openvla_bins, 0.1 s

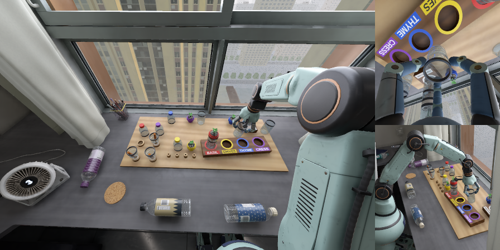R 314 8 720, 0 57 83, -47 -73 50, 50, tips 0 -34 146, 29 17 146, -28 16 146. Base. Camera 691, 0 -67 -74

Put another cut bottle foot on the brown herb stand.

134 137 123 128 128 128 64 128 128 128 128 128 128 128 128 128 128 128 128
